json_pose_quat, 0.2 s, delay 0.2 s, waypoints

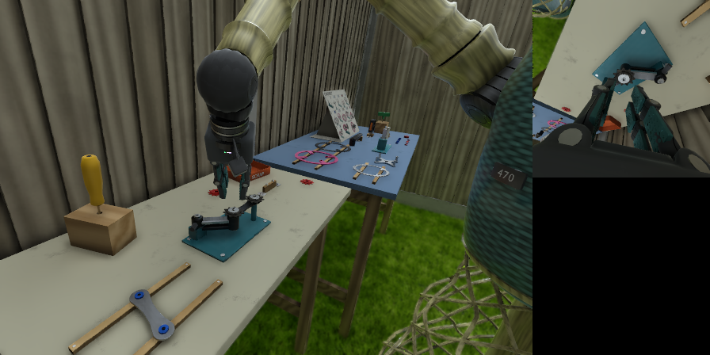R 662 -102 139, 0 -44 -90, 100 -2 1, 28. Camera 609 415 369, -2 -93 -38, -100 0 6
{"arm": {"position": [0.662, -0.102, 0.139], "rotation": [0.158, 0.697, 0.681, -0.158], "gripper": 0.028}}

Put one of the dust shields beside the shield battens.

{"arm": {"position": [0.634, -0.161, 0.151], "rotation": [0.176, 0.763, 0.574, -0.240]}}
